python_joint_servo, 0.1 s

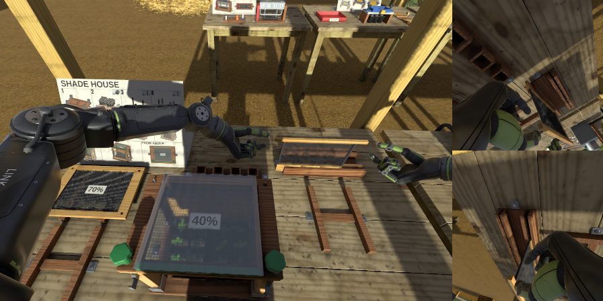R joints 87 80 -113 79 157 -42 93, 525 -430 154, 70 72 -1, -2 1 -100, 16, tips 15 25 124, 15 69 125, 6 44 75, -10 40 66, -21 39 60. L joints 84 20 -106 73 139 -34 115, 555 -94 158, 7 -100 -1, 0 -1 100, 17, tips 15 -24 125, 15 -69 126, 6 -43 74, -10 -40 66, -22 -39 60. Torso joints 462. Base. Head 2 48. Camera 103 1 609, 67 3 -74, 4 -100 0
right.servo_j([1.519, 1.392, -1.977, 1.375, 2.736, -0.737, 1.616])
right.gripper.move(0.016)
right.move_thumb(0.015, 0.025, 0.124)
right.move_index(0.015, 0.069, 0.125)
right.move_middle(0.006, 0.044, 0.075)
right.move_ring(-0.010, 0.040, 0.066)
right.move_little(-0.021, 0.039, 0.060)
left.servo_j([1.462, 0.352, -1.847, 1.271, 2.424, -0.586, 1.999])
left.gripper.move(0.017)
left.move_thumb(0.015, -0.024, 0.125)
left.move_index(0.015, -0.069, 0.126)
left.move_middle(0.006, -0.043, 0.074)
left.move_ring(-0.010, -0.040, 0.066)
left.move_little(-0.022, -0.039, 0.060)
torso.move(0.462)
base.move(0.000, 0.000, 0.000)
head.move(0.041, 0.833)

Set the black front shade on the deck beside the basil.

right.servo_j([1.531, 1.372, -1.969, 1.378, 2.711, -0.721, 1.664])
right.gripper.move(0.017)
right.move_index(0.014, 0.069, 0.125)
right.move_middle(0.006, 0.044, 0.074)
right.move_little(-0.021, 0.039, 0.059)
left.servo_j([1.463, 0.325, -1.844, 1.254, 2.427, -0.579, 2.021])
left.move_middle(0.006, -0.044, 0.073)
torso.move(0.461)
